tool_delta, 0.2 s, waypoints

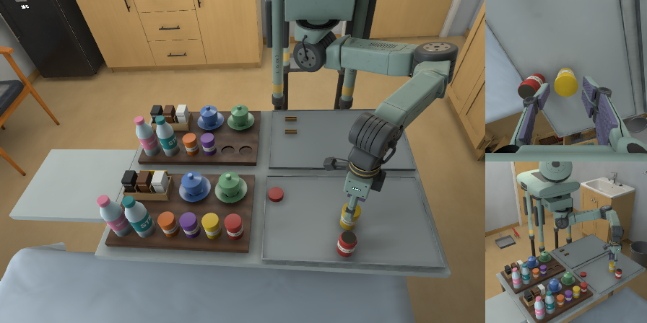R 206 703 441, 1 100 0, 47 0 88, 57. Base. Camera 804, -8 76 65, 100 10 0

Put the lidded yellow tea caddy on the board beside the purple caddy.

R500500507500500500500 B500500500
